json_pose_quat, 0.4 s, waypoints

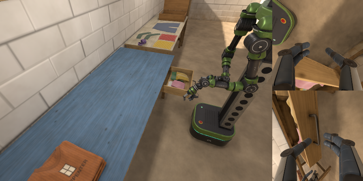R 295 -21 738, 76 0 -64, -64 0 -76, 32, tips 0 -25 145, 12 24 147, -12 24 147. L 397 293 732, 18 0 -98, 80 58 14, 42, tips 0 30 145, 12 -29 147, -12 -29 147. Base. Camera 482 1379 1725, 30 -69 -67, -92 -38 -2
{"right": {"position": [0.295, -0.021, 0.738], "rotation": [0.298, -0.642, 0.640, -0.298], "gripper": 0.032, "thumb": [0.000, -0.025, 0.145], "index": [0.012, 0.024, 0.147], "middle": [-0.012, 0.024, 0.147]}, "left": {"position": [0.397, 0.293, 0.732], "rotation": [0.079, 0.456, 0.886, 0.038], "gripper": 0.042, "thumb": [0.000, 0.030, 0.145], "index": [0.012, -0.029, 0.147], "middle": [-0.012, -0.029, 0.147]}, "base": [0.000, 0.000, 0.000]}

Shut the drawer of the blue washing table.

{"right": {"position": [0.314, -0.022, 0.722], "index": [0.012, 0.025, 0.146]}, "left": {"position": [0.396, 0.293, 0.731], "thumb": [0.000, 0.031, 0.145], "middle": [-0.012, -0.030, 0.146]}}
